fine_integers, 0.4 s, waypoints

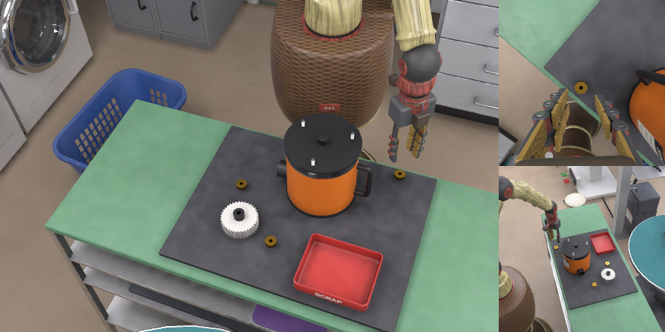R 492 180 977, 1 0 -100, 48 -88 0, 42. Base. Camera 1472 -16 2124, -62 -12 -78, -10 99 -7
49246,18008,97717,-30430,-7792,-131,4156,0,0,0

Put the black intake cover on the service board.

50303,13878,111062,-31327,-2314,-28,4410,-2,1,0
